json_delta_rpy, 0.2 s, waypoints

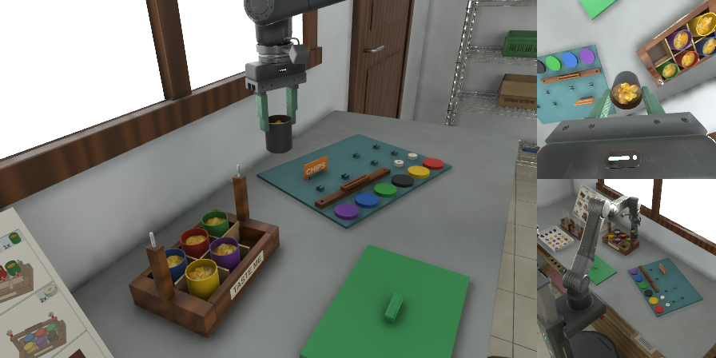R 679 156 271, 0 -1 -100, 43 90 0, 55. Base. Camera 299 759 526, 50 -73 -48, -84 -54 -5

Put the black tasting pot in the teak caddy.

{"arm": {"position": {"x": 5.2, "y": 62.6, "z": -17.3}, "rotation": {"roll": 0.1, "pitch": -0.1, "yaw": -2.2}, "grip": 0.46}, "base": {"forward": 0.0, "left": 0.2, "turn_left": 0.0}}
